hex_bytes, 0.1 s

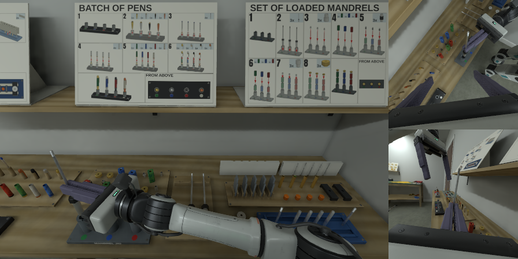R -320 354 301, -95 5 30, 30 5 95, 5. L -458 269 273, 26 94 23, 66 0 -75, 128. Base. Head 4 31. Camera 1366, 0 52 86, 100 0 0

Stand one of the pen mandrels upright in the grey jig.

7F27F880E81B8307D0FFF800800800800800800000800800800800800
